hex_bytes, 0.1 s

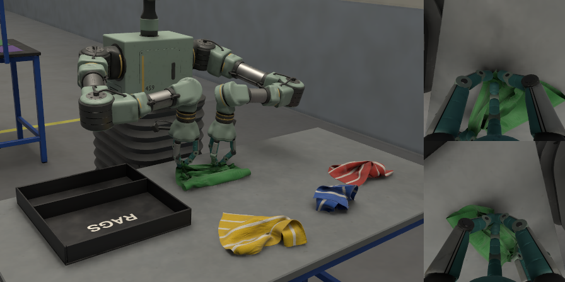R -74 601 1450, -8 99 11, 41 -7 91, 0, tips 0 -6 146, 4 3 147, -8 6 146. L 44 639 1562, -10 99 6, 99 9 11, 12, tips 0 15 146, 10 -6 147, -13 -7 147. Base. Camera 655, 1 34 94, 100 -4 0

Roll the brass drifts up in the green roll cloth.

800800800800800800C468008008008008008008008008007F47FE801800800800FBD8007F08007F280A800811809800800800800
